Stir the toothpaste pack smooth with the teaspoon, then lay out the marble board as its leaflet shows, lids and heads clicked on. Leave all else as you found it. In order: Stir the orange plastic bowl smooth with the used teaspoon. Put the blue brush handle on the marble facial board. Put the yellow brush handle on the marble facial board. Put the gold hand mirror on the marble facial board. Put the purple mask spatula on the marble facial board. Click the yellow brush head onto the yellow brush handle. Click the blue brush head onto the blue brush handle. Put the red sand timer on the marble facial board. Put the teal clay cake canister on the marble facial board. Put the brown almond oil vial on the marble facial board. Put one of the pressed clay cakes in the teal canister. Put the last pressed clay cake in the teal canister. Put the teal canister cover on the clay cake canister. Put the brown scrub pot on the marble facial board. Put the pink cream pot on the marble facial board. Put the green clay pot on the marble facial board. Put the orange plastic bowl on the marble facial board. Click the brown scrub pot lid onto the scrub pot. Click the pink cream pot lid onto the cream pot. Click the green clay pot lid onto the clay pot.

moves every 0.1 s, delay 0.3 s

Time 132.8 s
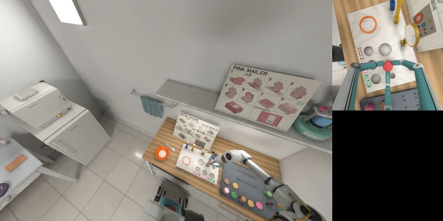C549 R596768326477596513592517535024t500483699i516510699m483511699e641665239

R500500500
hold
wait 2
R499499499501500500500
R500500499503500500500
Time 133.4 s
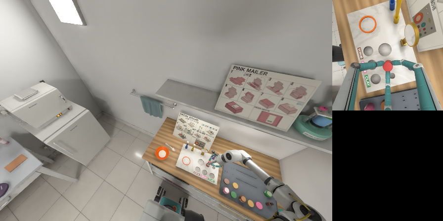C549 R596768327477596513592517535024t500483699i516510699m483511699e641665239

R500502498505500500500
R500504498505500500500
R499506498
R499506499
R499506500
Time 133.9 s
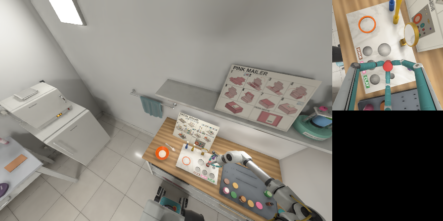C549 R597769327476596516592516536024t500483699i516510699m483511699e641665238

R499499500
hold
R498498499
hold
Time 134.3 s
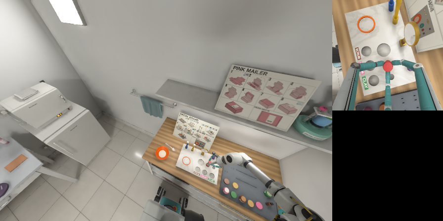C549 R597770327476595519592516536024t500483699i516510699m483511699e642666237

Rt500511497i482489493m517490494
hold
hold
R499498499
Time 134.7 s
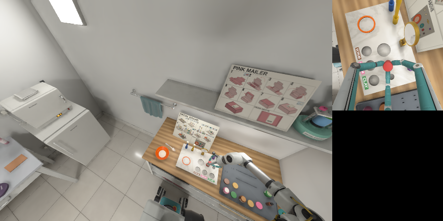C549 R597770327476595518592516536024t500483699i516510699m483511699e642666236

R499495499
hold
R499495500
hold
hold
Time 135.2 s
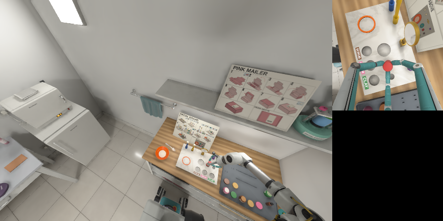C549 R597770327476595518592516536024t500483699i516509699m484511699e642666236

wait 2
R498499499
R499501500499500502500
R499503500
R499504500
